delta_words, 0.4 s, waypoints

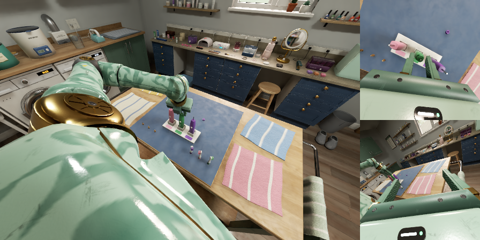R 421 355 -152, 7 4 100, 97 22 -8, 110. L 8 442 438, 11 94 32, 95 0 -32, 29. Base. Camera 602, 0 75 66, 100 0 0

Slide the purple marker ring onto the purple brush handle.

R right 0 L right 10 up 12 away 17 B500500500
